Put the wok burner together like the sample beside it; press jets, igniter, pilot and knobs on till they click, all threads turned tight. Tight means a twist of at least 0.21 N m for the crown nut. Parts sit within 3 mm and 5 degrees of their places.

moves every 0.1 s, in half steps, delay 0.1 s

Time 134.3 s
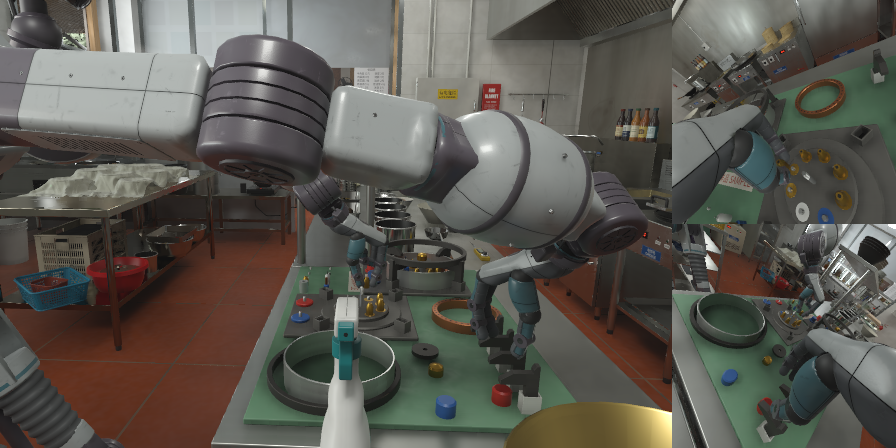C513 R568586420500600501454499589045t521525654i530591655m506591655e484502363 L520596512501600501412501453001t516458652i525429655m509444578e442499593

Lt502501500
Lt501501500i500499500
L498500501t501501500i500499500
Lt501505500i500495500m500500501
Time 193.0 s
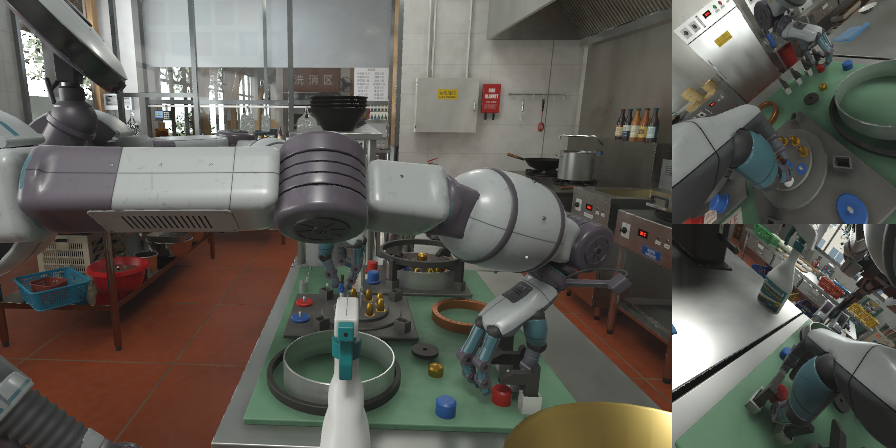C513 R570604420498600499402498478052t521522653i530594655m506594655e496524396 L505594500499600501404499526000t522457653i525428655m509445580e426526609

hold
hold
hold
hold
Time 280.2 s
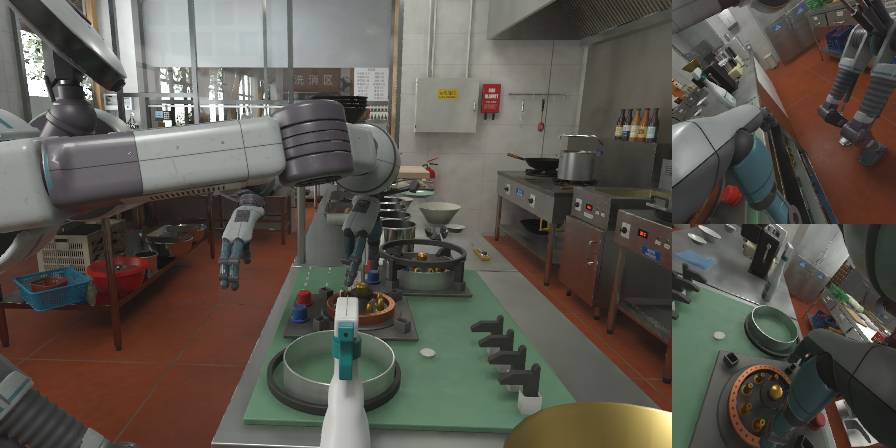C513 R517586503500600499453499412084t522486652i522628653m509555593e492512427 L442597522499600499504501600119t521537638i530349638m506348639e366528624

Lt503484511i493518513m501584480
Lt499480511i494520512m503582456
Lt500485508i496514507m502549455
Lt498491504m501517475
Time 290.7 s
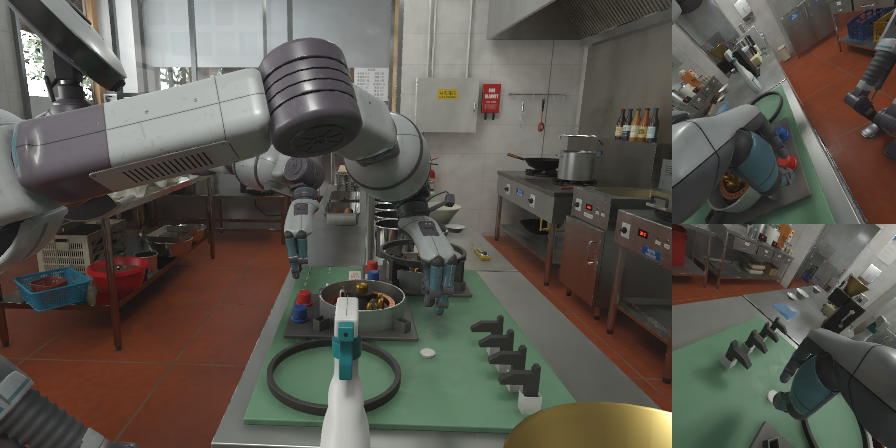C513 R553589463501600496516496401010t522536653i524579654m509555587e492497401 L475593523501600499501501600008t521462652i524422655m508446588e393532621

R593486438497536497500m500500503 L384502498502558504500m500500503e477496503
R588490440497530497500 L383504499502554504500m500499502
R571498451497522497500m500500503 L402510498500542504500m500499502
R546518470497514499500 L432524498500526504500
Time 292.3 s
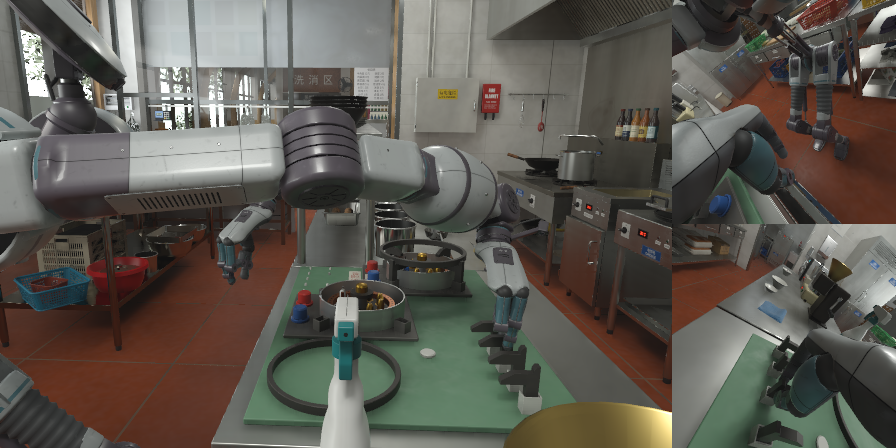C513 R579598446500600493482493402002t522541653i524572656m509555593e495516413 L442596522499600500553500585009t521463653i523421655m509446592e384532623

Rt500504499i501494498m500500499
Rt501510497i502488495m500500496
Rt502517494i503482492
Rm500500496
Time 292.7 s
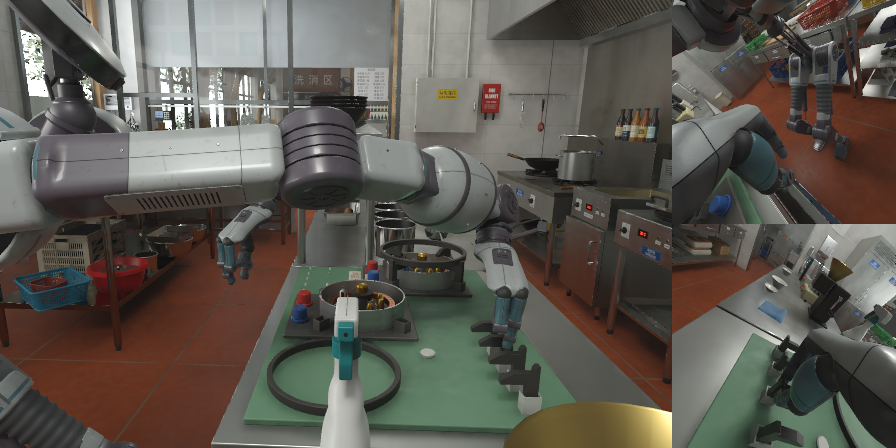C513 R579598446500600493482493402000t522542653i525569655m509555592e495516412 L441596522499600500553500585009t521463653i523421655m509446592e384532623

Rt502518494i503482493m500500496
Ri503482494m500500496
Rm500500496
Rt502517495m500500496
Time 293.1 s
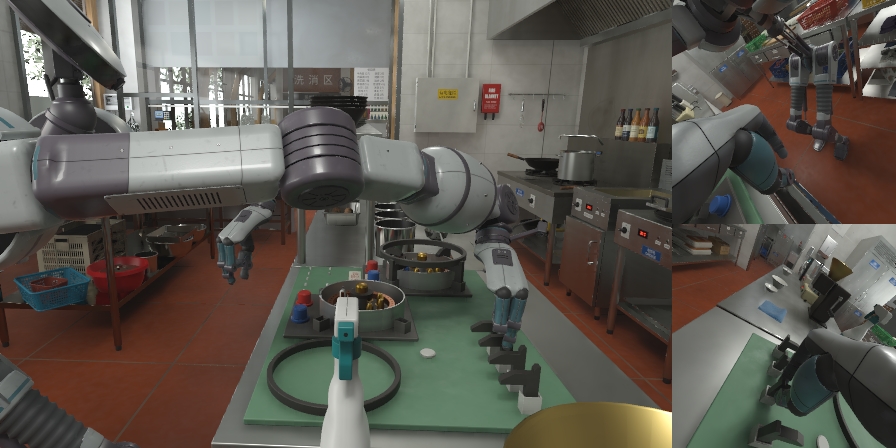C513 R579598446500600493482493402000t521543653i525569655m509555586e495516412 L441596522499600500553500585009t521463653i523421655m509446592e384532623

hold
R501496502m500500496
hold
R500498500m500501497
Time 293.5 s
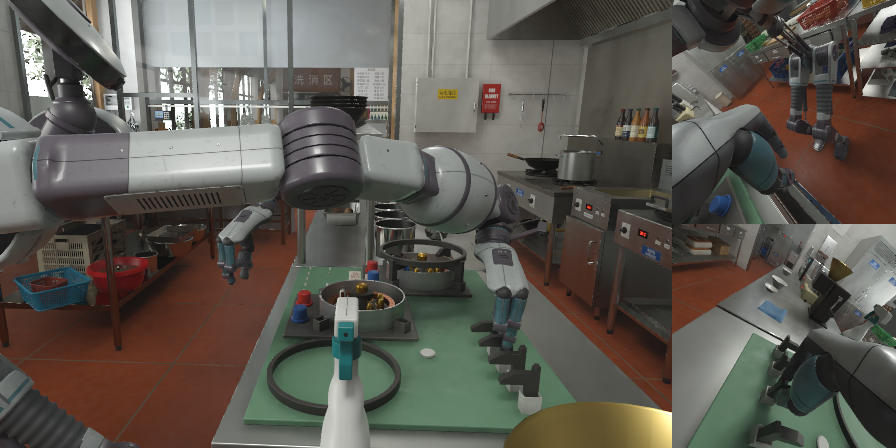C513 R579598446500600493482493402000t521542653i524569655m509555582e495516413 L441596522499600500553500585009t521463653i523421655m509446592e384532623

hold
hold
R500496500
R500488500
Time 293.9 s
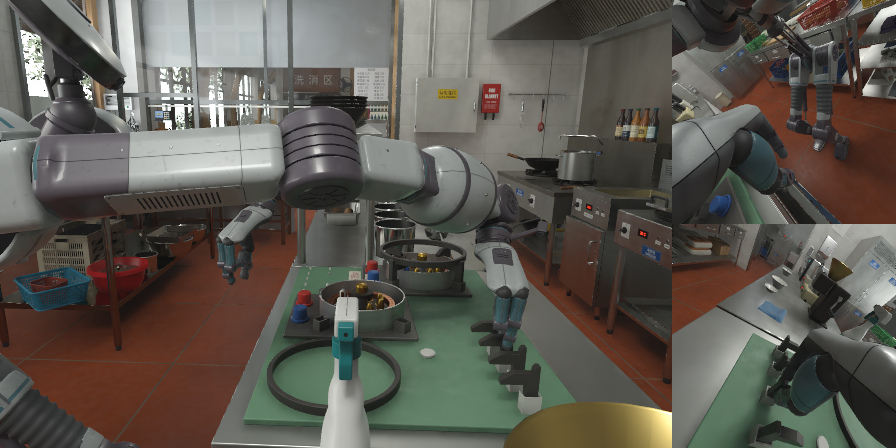C513 R579598446500600493482493402000t521542653i524569655m509556579e495516413 L441596522499600500553500585009t521463653i523421655m509446592e384532623

R500470500
R499452503
R496436506500496500500
R490430517501492502500
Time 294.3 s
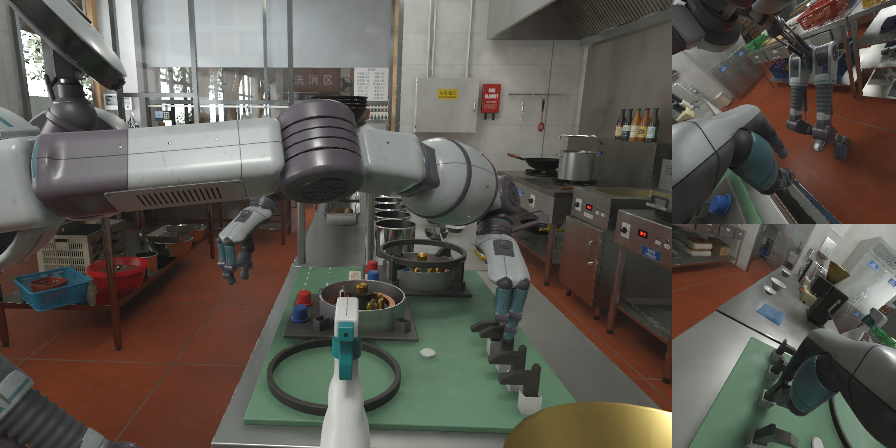C513 R579592446500600493482493402000t521542653i524569655m509556579e495513412 L442596522499600500553500585009t521463653i523421655m509446592e384532623

R475434545501486502500
R461446573501480502500
R450468594500474500500
R445486603498472501500e488470540
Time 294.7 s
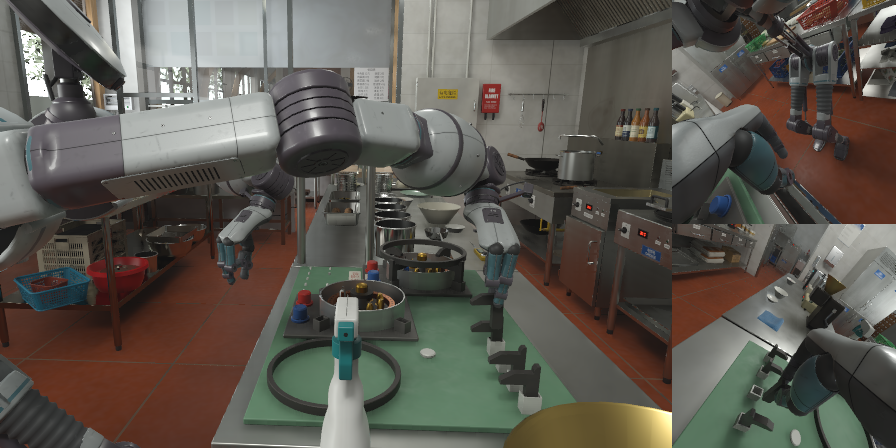C513 R574579454500600493491493401000t521542653i524569655m509556579e493503412 L441596522499600500553500585009t521463653i523421655m509446592e384532623

R444498605499468503500
R443498604499466503500e496506528
R443496604501466502500e506540515
R445500603501466502500e510562518
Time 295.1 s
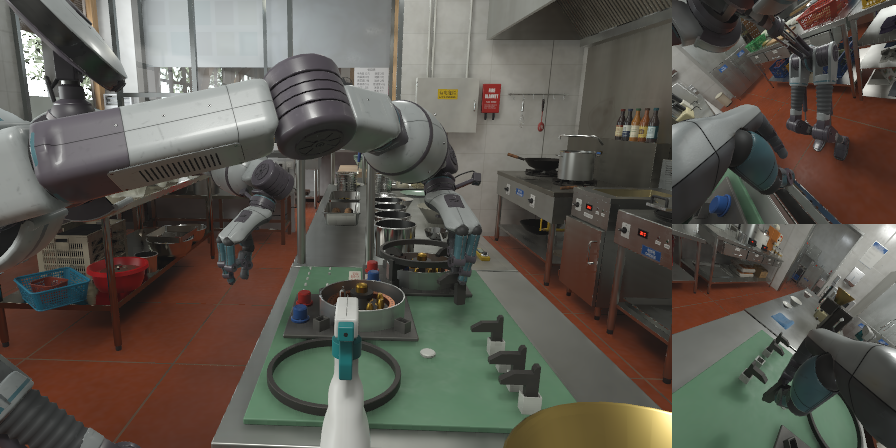C513 R563577477501600492515492401000t521542653i524569655m509556579e491500420 L441596523499600500553500585009t521463653i523421655m509446592e384532623

R445502603501466502500e507568527 Le500498500
R444500605501468502500e498546542
R443502604498470501500e489518557
R445502603500472500500
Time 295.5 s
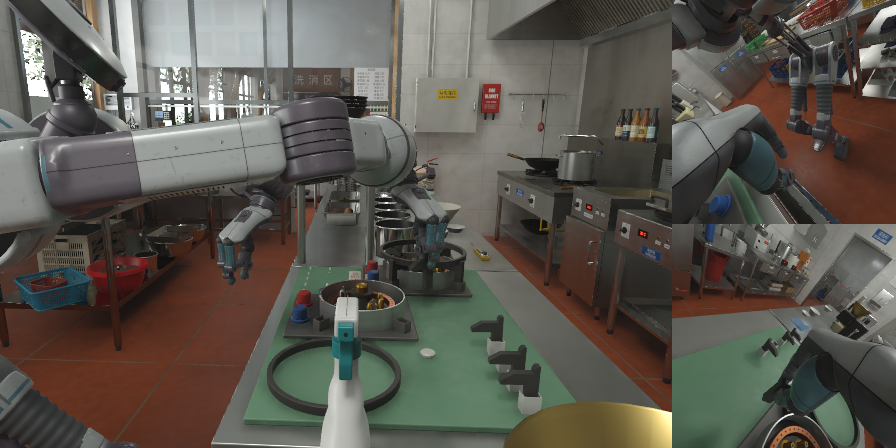C513 R551578499502600492538492408000t521542653i524569655m509556579e492512425 L441596522499600500553500585009t521463653i523421655m509446592e384532623

R447520596500476500500
R458530580500480500500
R473542550501486502500
R488540522e498532512
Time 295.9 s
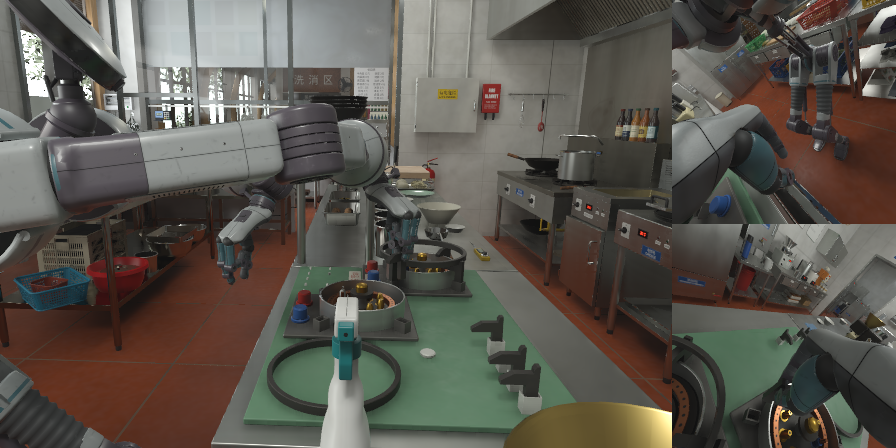C513 R540581519503600492555491417000t521542653i524569655m509556579e488513439 L441596522499600500553500585009t521463653i523421655m509446592e384532623

R498524505502498499500e503526501
Re503516497
hold
hold
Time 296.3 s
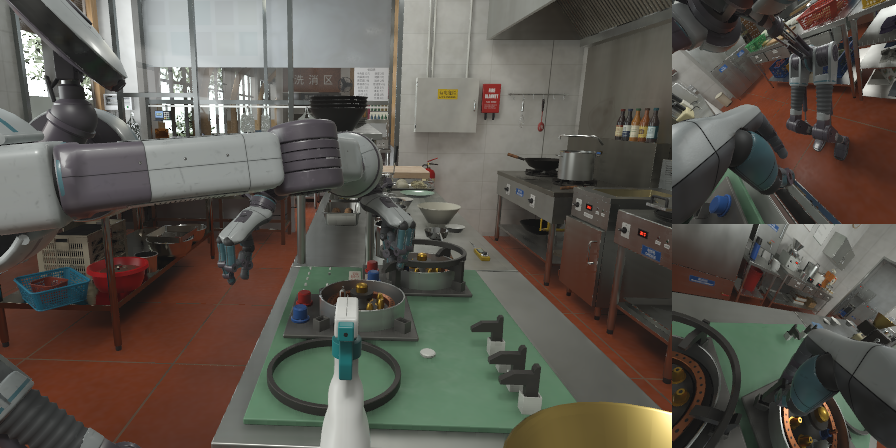C513 R539587522503600492557492418000t521542653i524569655m509556579e488518441 L442596522499600500553500585009t521463653i523421655m509446592e384532623

hold
Rt503518494i503483493m500500499
R499500498
R499500498
hold
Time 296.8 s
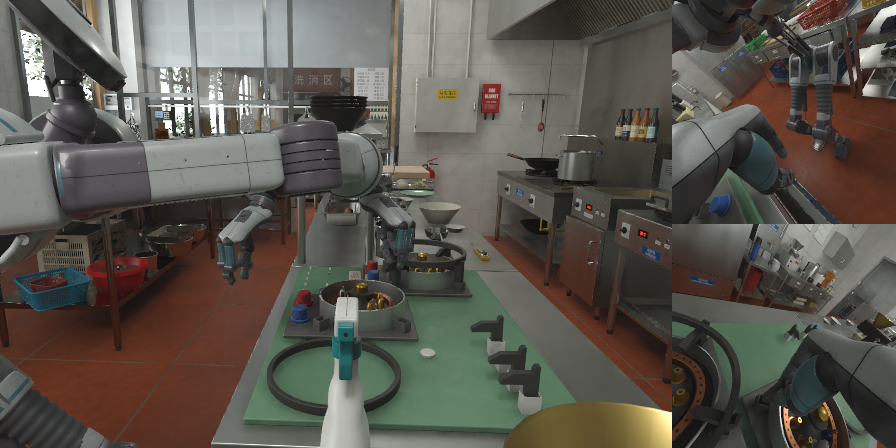C513 R538587522503600492557492418000t521542653i524569655m509556579e488519440 L441596522499600500553500585009t521463653i523421655m509446592e384532623

hold
hold
R498502501
R498504501499500503500
R498506501
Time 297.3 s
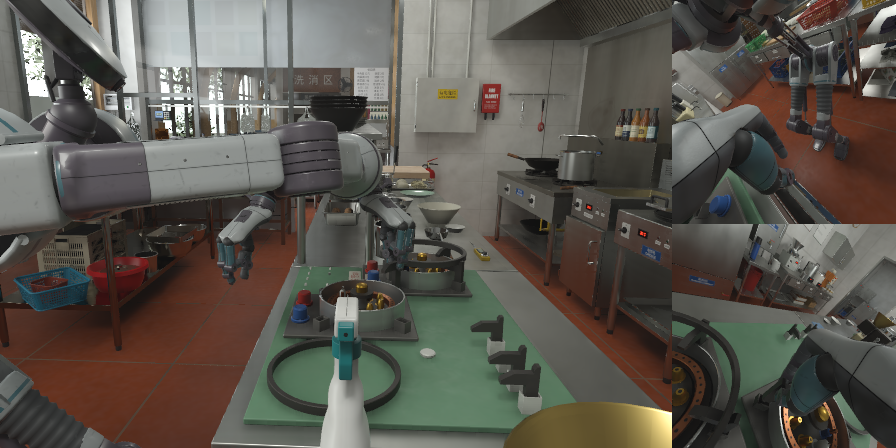C513 R538587522503600492557492418000t521543653i524569655m509556579e488519440 L441596522499600500553500585009t521463653i523421655m509446592e384532623

R500508500
R500510500
R500512500
R500512500
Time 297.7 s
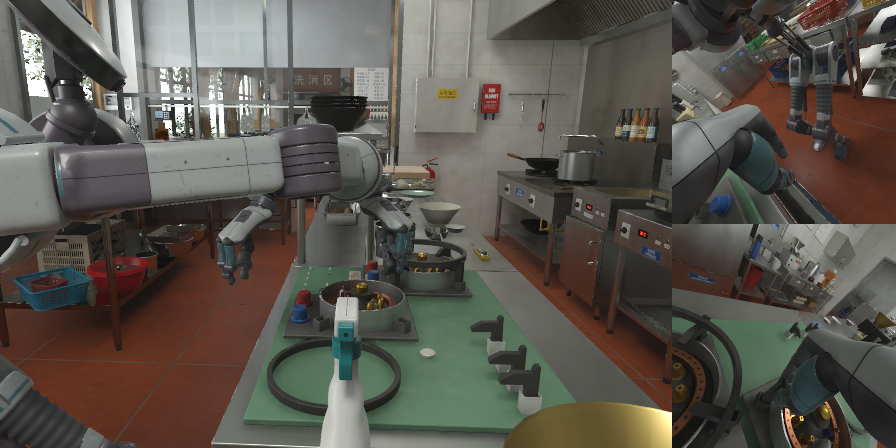C513 R538589522502600492557492418000t521543653i524569655m509556579e488520441 L441596522499600500553500585009t521463653i523421655m509446592e384532623

R500510500
R500510500
R500510500
R500510500
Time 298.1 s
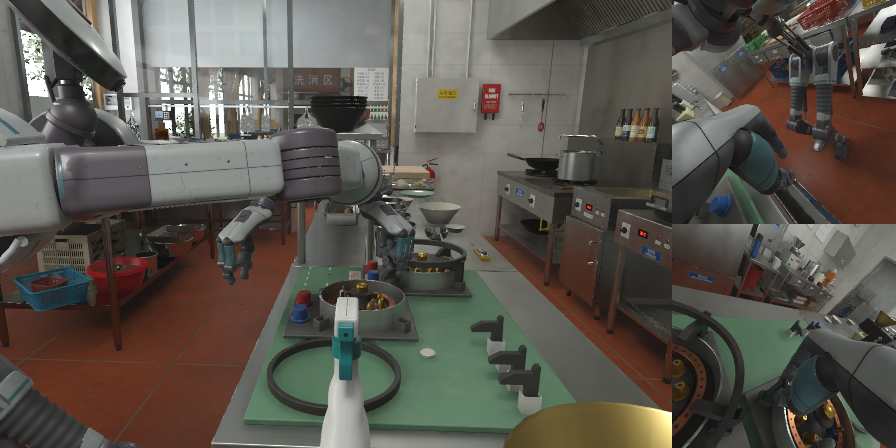C513 R538592522502600492557492418000t521543653i524569655m509556579e488521441 L441596522499600500553500585009t521463653i523421655m509446592e384532623

R500510500
R500510500
R500510500e501516497
R500508500e501518497
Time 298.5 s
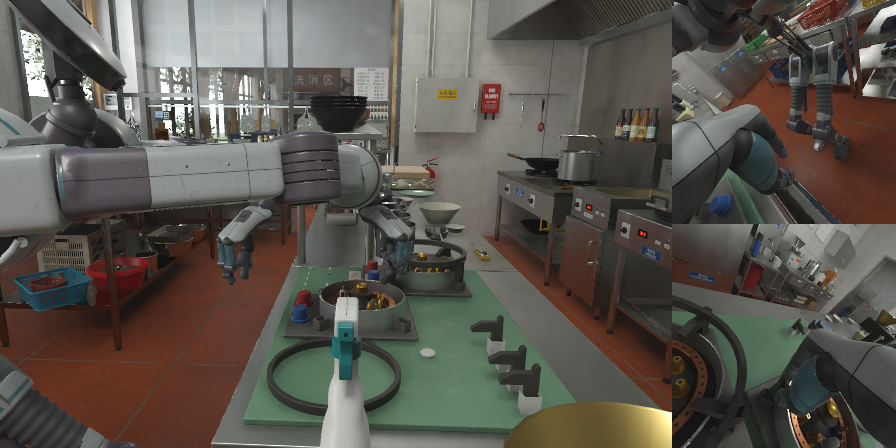C513 R538594522502600492557492418000t521543653i524569655m509556579e488523441 L441596522499600500553500585009t521463653i523421655m509446592e384532623

R500506500
hold
hold
R500504500t502510497i502490497
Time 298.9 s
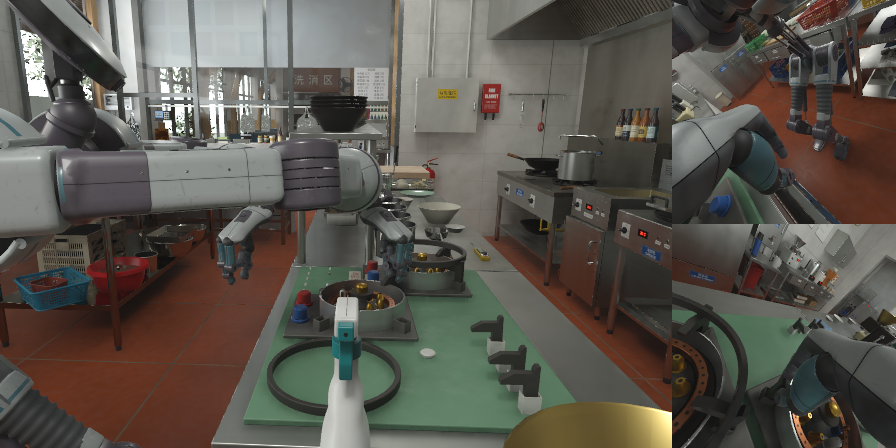C513 R538595522502600492557492418000t521543653i524569655m509556579e488525441 L441596522499600500553500585009t521463653i523421655m509446592e384532623

R500500500t500501500i500499500
R500480500t500499500i500501500
R500458500t500499500
R500440500t500499499i500500499
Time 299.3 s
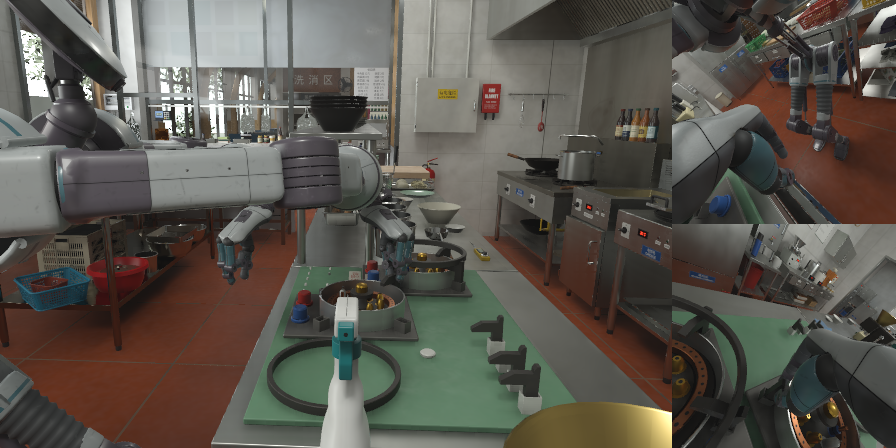C513 R538593522502600492557492419002t521541653i524571656m509556579e488524441 L441596522499600500553500585009t521463653i523421655m509446592e384532623

R500438496500502500500t500499500i500501500
R517442473500508500500t500495500i499507500m500499503
R538454445500516500500t500492501i498510500m500500505
R557472418502526499500t500494500m500499510
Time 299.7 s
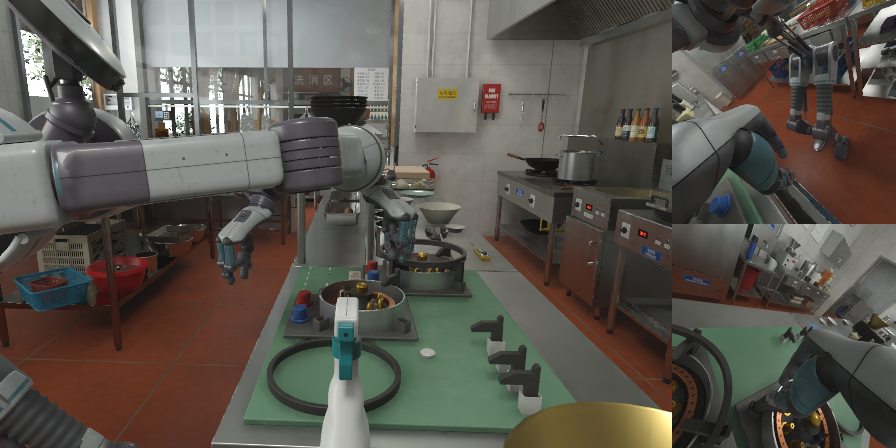C513 R541580518502600492554492416005t521539653i524574655m509555580e489517439 L441596523499600500553500585009t521463653i523421655m509446592e384532623

R568490403502534499500t500497500e514488455
R572498397500540500500t501500500i500502500m500501505e509490459
R572498397499542498500t500501500m500500503e507486469
R572500397499544498500m500500503e504490472
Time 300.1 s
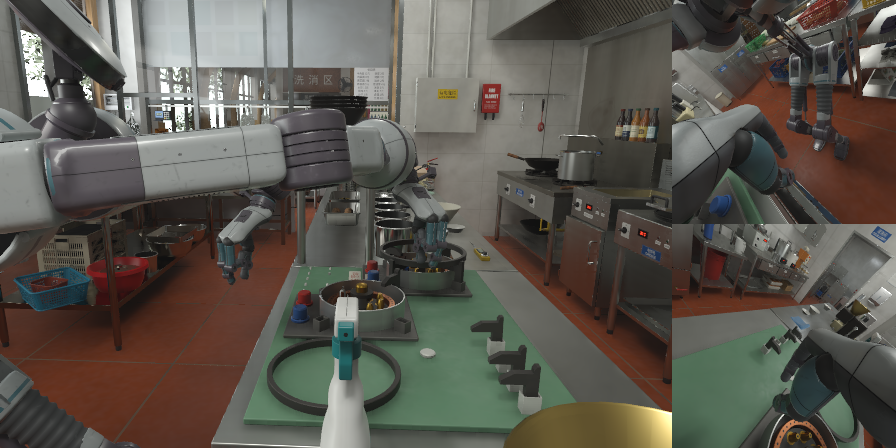C513 R555578498501600493531493405013t521534653i523581655m509555589e491514429 L441596522499600500553500585009t521463653i523421655m509446592e384532623

R572498397501544497500m500500503e504490483 Le502498499
R571500395499542498500m500500502e502498488
R570502397499540498500m500500502e500508496
R563524407499534498500e501524502
